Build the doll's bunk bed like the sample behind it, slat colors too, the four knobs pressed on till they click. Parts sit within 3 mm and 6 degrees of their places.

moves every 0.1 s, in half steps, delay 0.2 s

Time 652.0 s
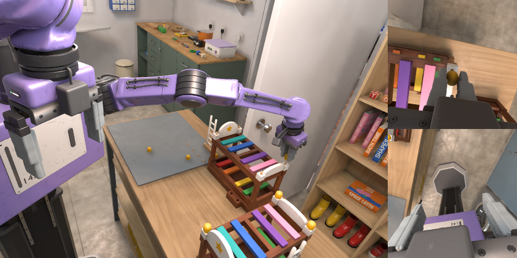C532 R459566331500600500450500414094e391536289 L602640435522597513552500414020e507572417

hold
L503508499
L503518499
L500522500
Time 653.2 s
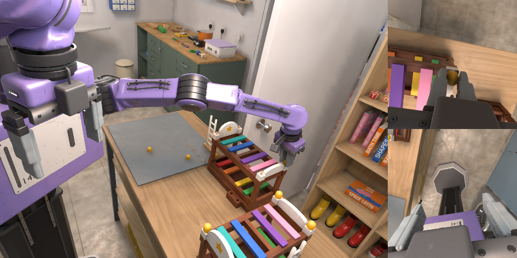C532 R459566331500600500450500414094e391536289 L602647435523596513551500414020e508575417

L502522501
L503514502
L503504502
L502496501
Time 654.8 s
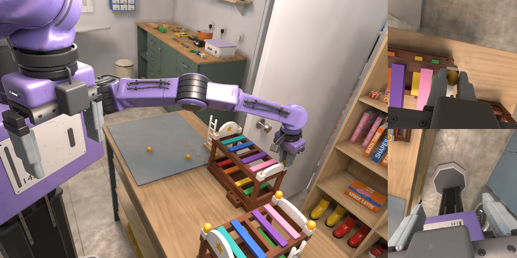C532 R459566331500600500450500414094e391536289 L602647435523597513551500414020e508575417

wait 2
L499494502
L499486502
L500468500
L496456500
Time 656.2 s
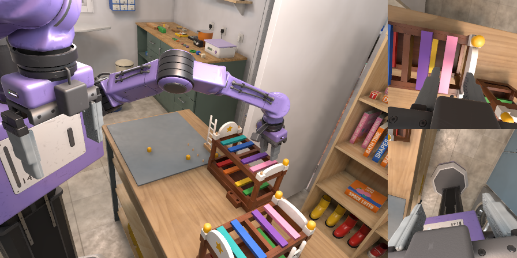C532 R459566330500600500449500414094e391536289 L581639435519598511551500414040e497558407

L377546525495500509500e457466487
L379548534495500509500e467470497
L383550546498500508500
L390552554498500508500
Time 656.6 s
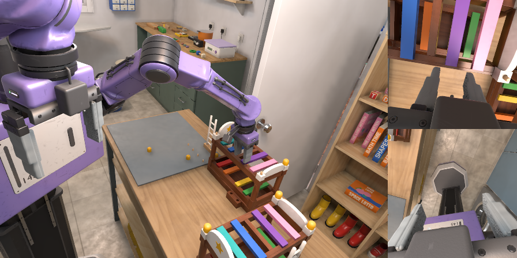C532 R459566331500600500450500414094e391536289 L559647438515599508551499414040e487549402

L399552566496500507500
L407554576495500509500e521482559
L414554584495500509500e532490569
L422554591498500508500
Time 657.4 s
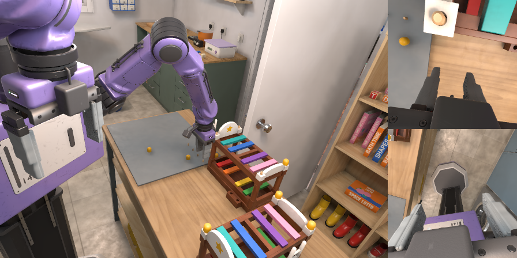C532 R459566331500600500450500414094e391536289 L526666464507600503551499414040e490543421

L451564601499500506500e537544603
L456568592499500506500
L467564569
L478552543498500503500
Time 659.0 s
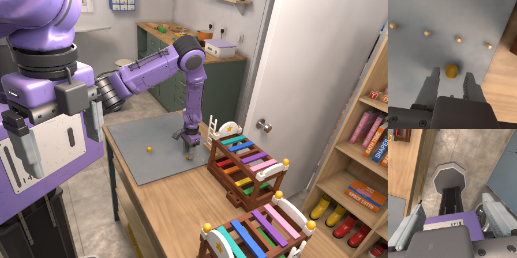C532 R459566331500600500450500414094e391536289 L515692491500600500551500414040e503560456

hold
hold
L501498498500500500471
hold
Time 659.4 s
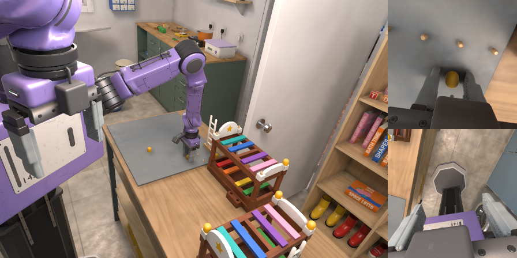C532 R459566331500600500450500414094e391536289 L515696492500600500551500414040e504564460

L500500500
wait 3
L500492500
L500480500
L504456500
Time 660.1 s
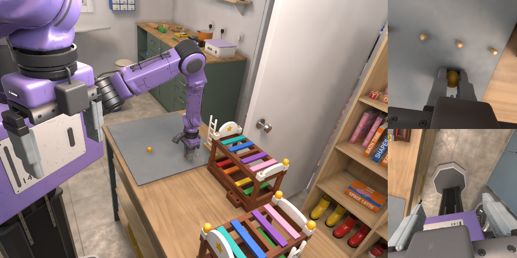C532 R459566331500600500450500414094e391536289 L515696492500600500551500414020e504564460

L509434501e493462452
L525408501
L541390501
L558382504
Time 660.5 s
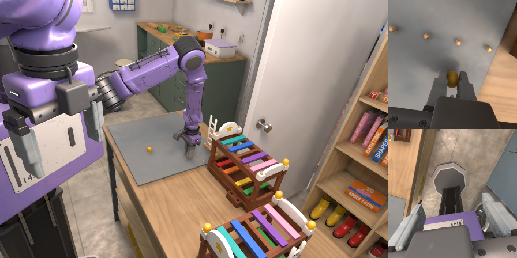C532 R459566331500600500450500414094e391536289 L516689492500600500551499414020e503560456

L570384506
L579390511
L585396517e492488465
L587400525e498498483
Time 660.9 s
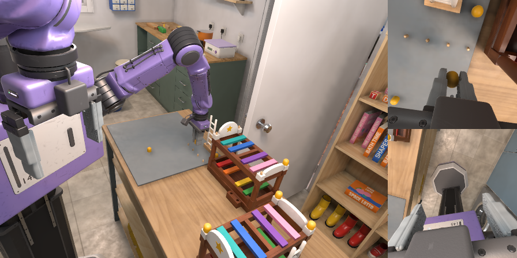C532 R459566330500600500449500414094e391536289 L524670492500600500551500414020e500551443

L590404532
L593408540
L593414543
L596424530
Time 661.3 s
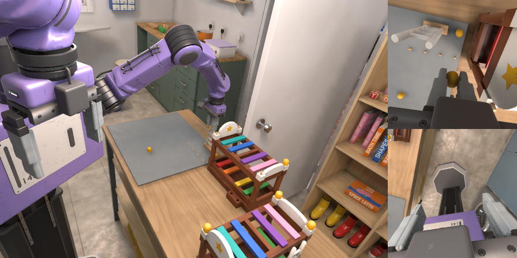C532 R459566331500600500450500414094e391536289 L540651496500600500551500414020e499550439

L598436511
L590466476
L576498449
L549526447e520528477
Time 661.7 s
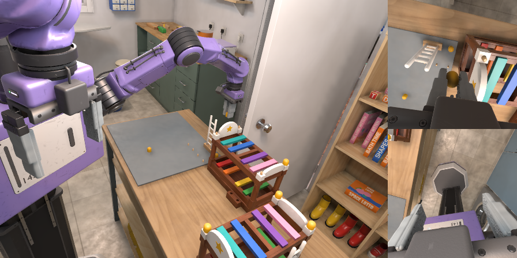C532 R459566331500600500450500414094e391536289 L557637501500600499551500414020e501553446

L527538465
L509532484
hold
hold
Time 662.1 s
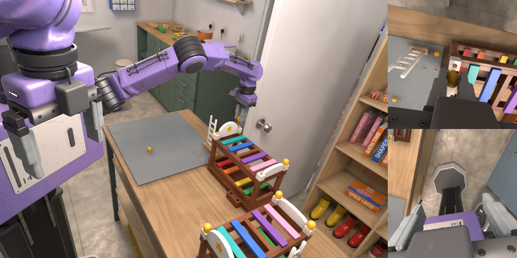C532 R459566330500600500449500414094e391536289 L567639493500600500551500414020e505558444

hold
hold
hold
hold
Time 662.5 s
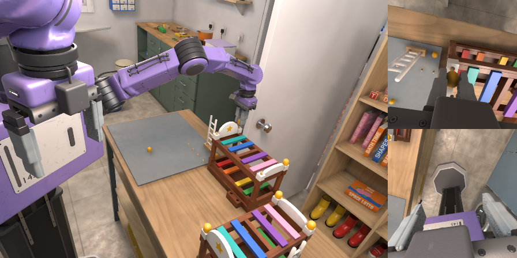C532 R459566331500600500450500414094e391536289 L567641493500600500551499414020e505559444

L502508501
L502516501
L500522500
L500520500
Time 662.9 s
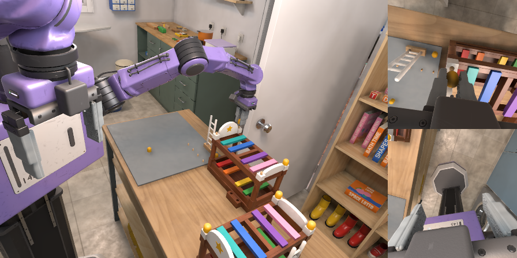C532 R459566331500600500450500414094e391536289 L568641493500600500551500414020e505559444

L500518500
L500518500
L500520500
L500522500
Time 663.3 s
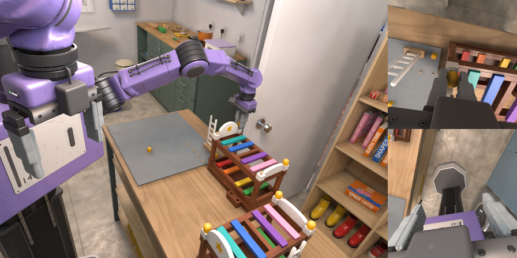C532 R459566331500600500450500414094e391536289 L568645493500600500551500414020e506561444

L500522500
L500524500
hold
L502524501499500502500
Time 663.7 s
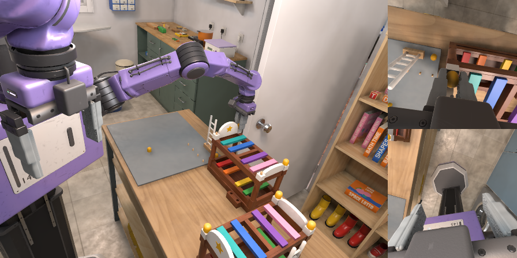C532 R458566330500600500450500414094e391536289 L568647493500600500551500414020e507562444

L503516502
L503506502
L501496503
L502490501
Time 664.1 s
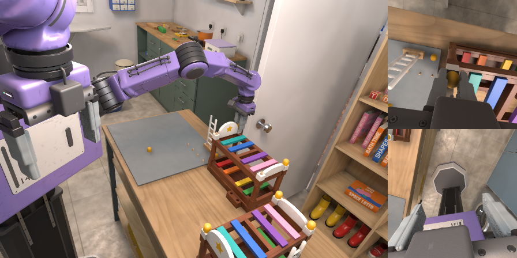C532 R458566330500600500450500414094e391536288 L567647493501600500551500414020e507562444

L500488500
hold
hold
hold
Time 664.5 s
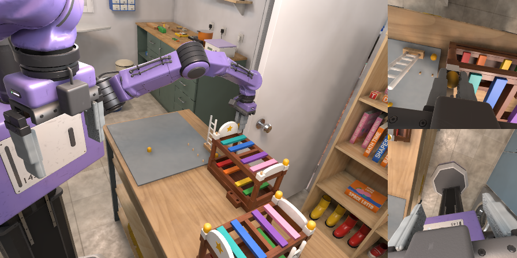C532 R459566331500600500450500414094e391536289 L568647493500600500551500414020e506561444

hold
L500504500
L500506500500500500510
hold
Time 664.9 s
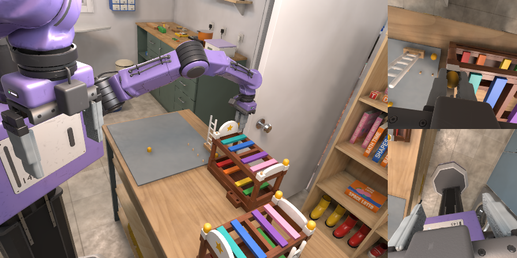C532 R459566331500600500449500414094e391536289 L568646493500600500551500414020e506561444

hold
hold
L500498500
L500482500
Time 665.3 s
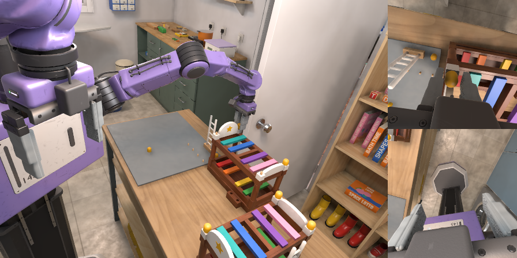C532 R459566331500600500449500414094e391536289 L568647493500600500551500414030e506561444

L500464500
L498460499
L498470499
hold
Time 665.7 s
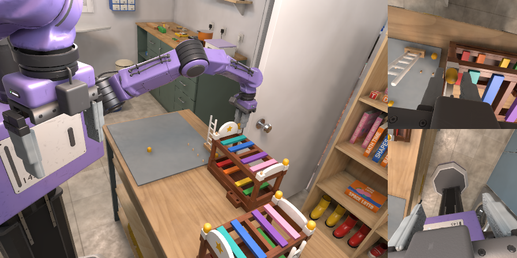C532 R459566331500600500450500414094e391536289 L568643493500600500551500414030e506560444

hold
hold
L500500500500500500470
hold
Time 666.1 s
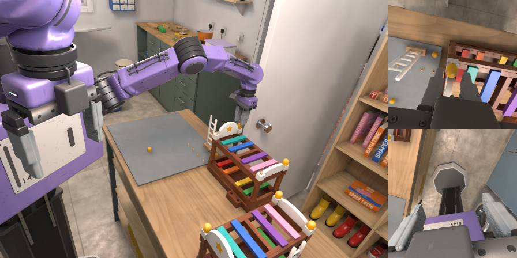C532 R459566331500600500450500414094e391536289 L568641493500600500551500414030e505558444

hold
hold
hold
L500506500
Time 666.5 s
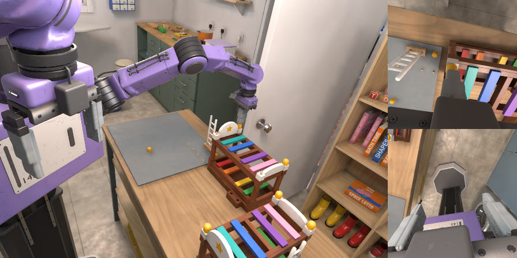C532 R459566331500600500450500414094e391536289 L568641493500600500551500414000e505558444

L500512500
L500518500e506512497
L500518500e507514495
L500518500
L499524502
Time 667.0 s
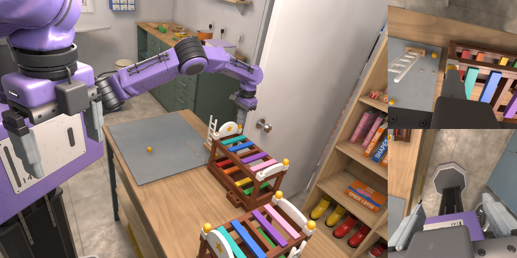C532 R459566331500600500450500414094e391536289 L568642493500600500551500414000e505559444

L501526503
hold
L502518504
L502506504
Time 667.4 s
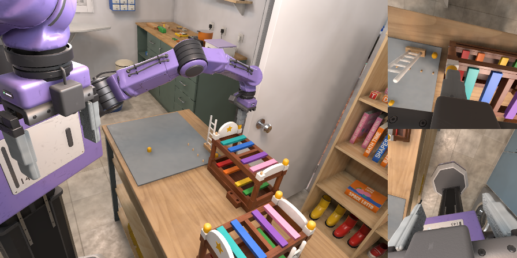C532 R458566330500600500449501414094e391536289 L567642492501600501551500414000e506560444

L501498503
L502490501499500502532
L500488500
hold
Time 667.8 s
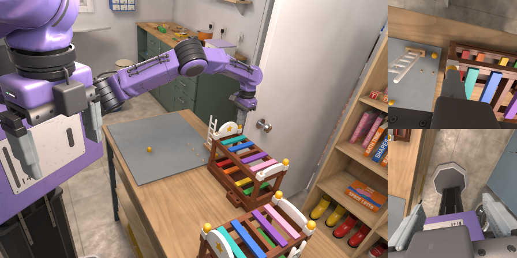C532 R459566331500600500450500414094e391536289 L568642493500600500551500414000e505560444

hold
L498502499
L500516500
L500530500
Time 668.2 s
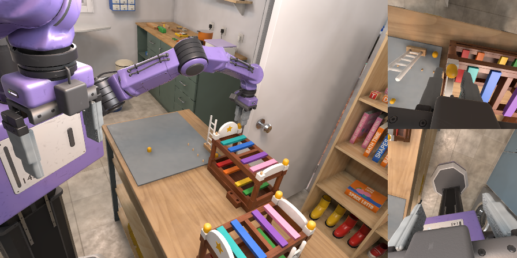C532 R459566331500600500450500414094e391536289 L568641493500600500551500414032e505559444

L500534500
L500530500
L500518500
hold
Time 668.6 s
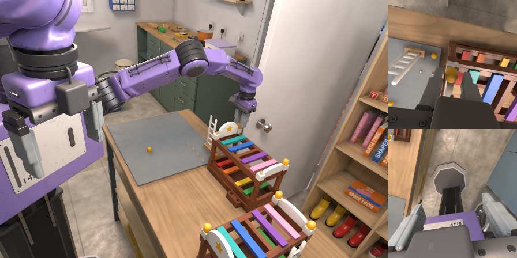C532 R459566331500600500450500414094e391536289 L568645493500600500551500414032e506561444

hold
L498500499500500500479
hold
L500500500
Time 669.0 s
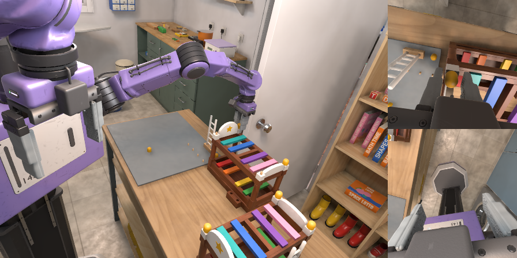C532 R459566331500600500450500414094e391536289 L568647493500600500551500414032e506562444

hold
hold
L500496500
L500490500
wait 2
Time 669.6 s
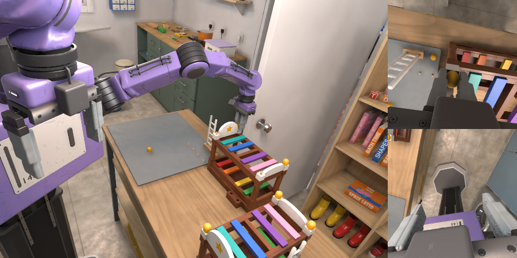C532 R459566331500600500450500414094e391536289 L568647493500600500551500414020e506562444

hold
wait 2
L500500500
L500504500
hold
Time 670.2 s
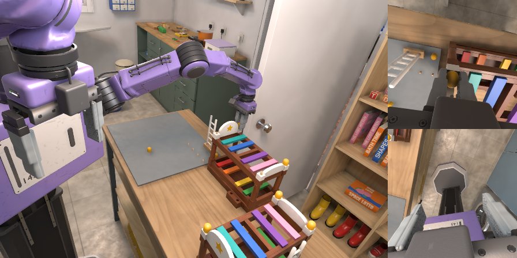C532 R459566331500600500450500414094e391536289 L568646493500600500551500414020e506561444

L498502499501500498511
hold
hold
hold
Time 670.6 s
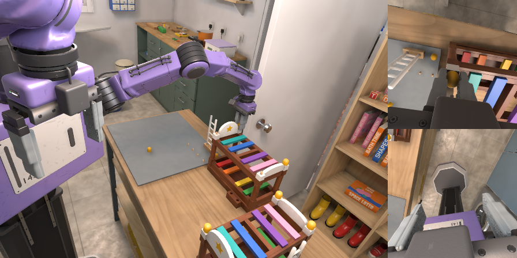C532 R459566331500600500450500414094e391536289 L568647493500600500551500414031e506561444

L500498500
L500494500
L500484500
L500470500
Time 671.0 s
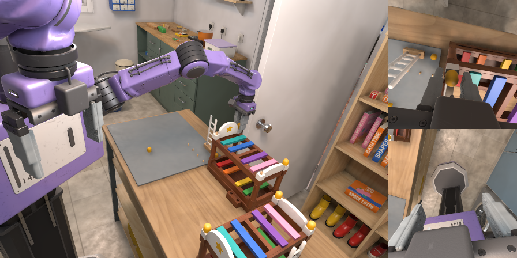C532 R459566331500600500450500414094e391536289 L568647493500600500551500414031e506561444

L497452501
L488432500e483468493
L473420503e474456485
L442432504e464444474
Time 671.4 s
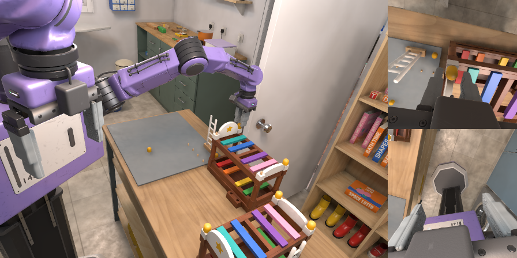C532 R459566331500600500450500414094e391536289 L568641493500600500551500414031e505559444

L411458506499500502509e458438469
L388492506e456442465
L379518506e461452468
L379540506e467464474
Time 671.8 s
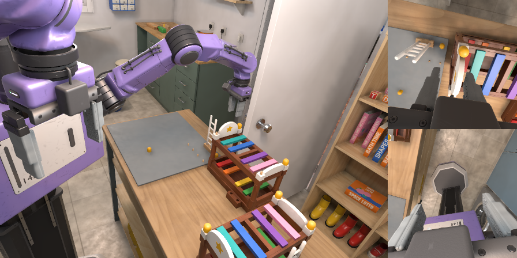C532 R459566331500600500449500414094e391536289 L557630494501600500551500414040e499550440

L382550508e472472481
L385558507e477480491
L387560508e481484501
L388564506e486486508
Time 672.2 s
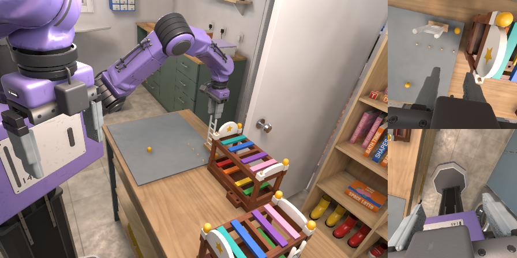C532 R459566331500600500450500414094e391536289 L535637495501600500551499414040e493542435

L388566506e489488519
L390568506e492490530
L392568507e492494542
L393568505e492496553
